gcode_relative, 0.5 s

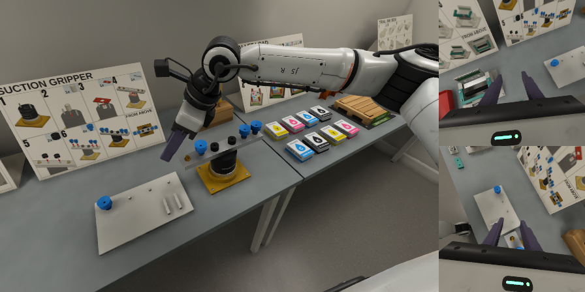R 518 -26 178, 21 46 -86, 91 -42 0, 47. L 456 407 212, 54 -5 -84, -10 -100 0, 55. Base. Camera 148 -28 518, 68 -24 -69, -34 -94 0

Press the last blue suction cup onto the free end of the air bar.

T1 G91 G1 X-0.7 Y111.8 Z-40.0 A0.6 B0.2 C5.7 S46.5
